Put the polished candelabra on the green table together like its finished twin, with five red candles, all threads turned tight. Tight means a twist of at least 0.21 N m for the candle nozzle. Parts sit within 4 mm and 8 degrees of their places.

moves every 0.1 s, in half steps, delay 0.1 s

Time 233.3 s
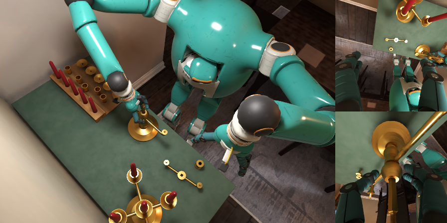C561 R497716359537593495508502600055t500463645i512536646m488535647e441624418 L551643294500600500414500552126t500575645i512426647m488426647e616618307

R497496500
R492480501
R489462501
R497452500500500503500
R515448494502502507500
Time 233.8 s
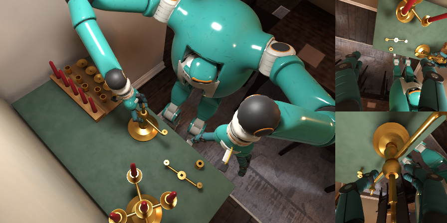C561 R495710359537593495509502600055t500463645i512536646m488536647e441621421 L551643294500600500414500552126t500575645i512426647m488426647e616618307

R547446485501502511500
R572452474501502514500
R583468463504504514500e558454421
R587484453503506513500e571464409
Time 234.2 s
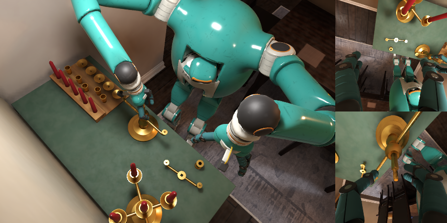C561 R506699355529596496510501599056t500463645i512536646m488536647e450612410 L551643294500600500414500552126t500575645i512426647m488426647e616618307

R583502442503506513500e577480405
R575518435501506511500e581498406
R566532430501506511500
R557540425501506511500
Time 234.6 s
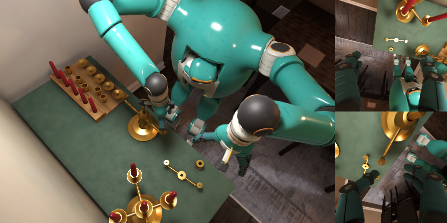C561 R524701342520598497515500599056t500463645i512536646m488536647e467610389 L551643294500600500414500552126t500575645i512426647m488426647e616618307

R549552426501504511500
R543556424499504510500
R536558423499504510500
R532562425499504510500
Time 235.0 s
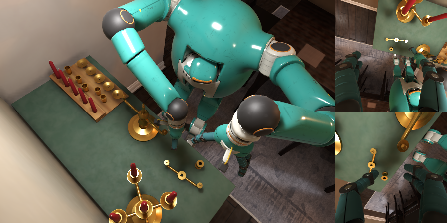C561 R534712326512599498518500598056t500463645i512536646m488536647e484621374 L551643294500600500414500552126t500575645i512426647m488426647e616618307

R528566427501504508500
R525570427501504508500
R522572430501504508500
R520570439499502510500
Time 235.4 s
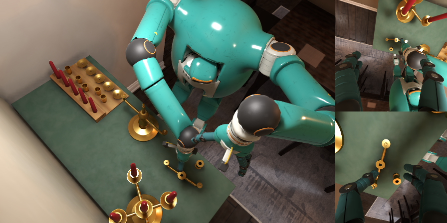C561 R541727310505600500521499598056t500463645i512536646m488536647e501640366 L551643294500600500414500552126t500575645i512426647m488426647e616618307

R513562456499502507500
R508546475498502506500
R501524490
hold
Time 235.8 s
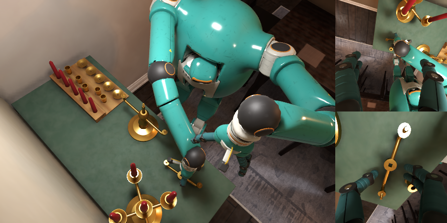C561 R544738302500600500523500597056t500463645i512536646m488536647e513653365 L551643294500600500414500552126t500575645i512426647m488426647e616618307

hold
hold
R497520497t500501500m500499500
R497540497502502501500t500505500i500496500m500496500
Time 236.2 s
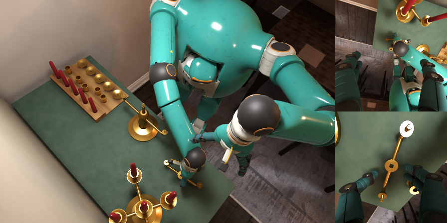C561 R543739302500600499523501597056t500463645i512536646m488536647e513654365 L551643294500600500414500552126t500575645i512426647m488426647e616618307

R498548499t500502500i500498500m500498500
R498540499t500506499i500495499m500495499
R500524500t500499500i500501500m500501500
Ri500501500
